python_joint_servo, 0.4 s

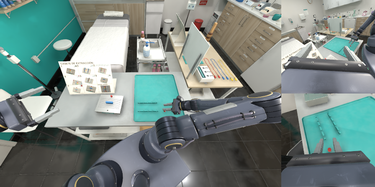R joints 118 47 46 119 13 37 41, 240 -392 74, 59 51 -62, 65 -76 0, 32. L joints 10 8 -15 110 63 85 40, 412 174 437, 25 -96 -16, -94 -20 -27, 110. Torso joints 584. Base. Head -32 55. Camera 32 -39 787, 49 -30 -82, -52 -85 0
right.servo_j([2.063, 0.822, 0.803, 2.072, 0.222, 0.639, 0.722])
right.gripper.move(0.032)
left.servo_j([0.174, 0.139, -0.258, 1.912, 1.100, 1.480, 0.702])
left.gripper.move(0.110)
torso.move(0.584)
base.move(0.000, 0.000, 0.000)
head.move(-0.551, 0.963)

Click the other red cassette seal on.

right.servo_j([2.081, 0.821, 0.758, 1.958, 0.169, 0.802, 0.689])
